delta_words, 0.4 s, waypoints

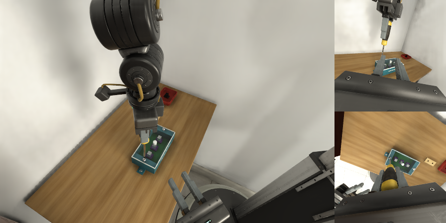R -27 387 275, 0 100 0, -22 0 98, 29. L 71 431 167, -48 0 88, 88 0 48, 28. Camera 1326, 7 73 68, 100 -10 0

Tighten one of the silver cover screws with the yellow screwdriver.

R right 1 near 2 ccw 56 close 29 L right 0
